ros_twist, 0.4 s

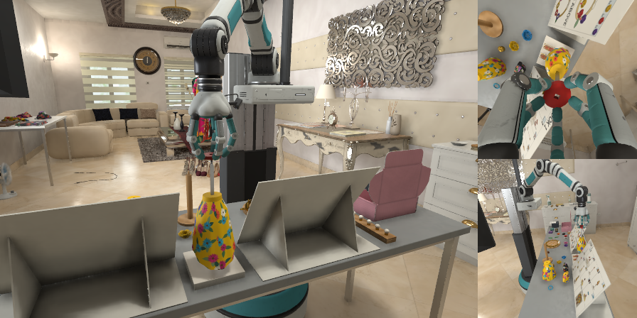R 578 -409 341, 0 0 -100, 87 -50 0, 42, tips 0 -29 146, 30 -10 147, 16 22 147, -18 24 147, -28 -9 147. Base. Camera 1229 -603 493, -90 37 -24, 38 92 1

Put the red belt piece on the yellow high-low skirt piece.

twist: {linear: {x: 0.001, y: 0.001, z: -0.052}, angular: {x: -0.01, y: 0.00, z: -0.01}}
gripper: {position: 0.027}
thumb: {thumb_x: 0.000, thumb_y: 0.000, thumb_z: 0.000}
index: {index_x: 0.000, index_y: 0.000, index_z: 0.000}
middle: {middle_x: 0.000, middle_y: 0.000, middle_z: 0.000}
ring: {ring_x: 0.000, ring_y: 0.000, ring_z: 0.000}
little: {little_x: 0.000, little_y: 0.000, little_z: 0.000}
cmd_vel: {linear: {x: 0.000, y: 0.000}, angular: {z: 0.000}}
